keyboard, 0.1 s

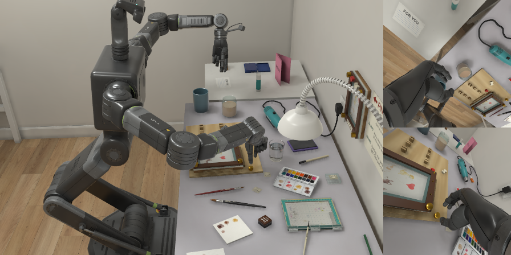R 178 1052 1456, 0 100 0, 28 0 96, 30, tips 15 24 125, 24 69 126, 6 69 125, -10 40 66, -22 39 60. L 98 916 2006, -12 47 -88, -6 -88 -46, 23, tips 15 -27 124, 24 -66 125, 6 -66 125, -10 -40 66, -21 -39 59. Base. Camera 1117, -3 53 85, 100 5 0

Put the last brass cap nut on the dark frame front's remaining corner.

R> a1 f11 s1
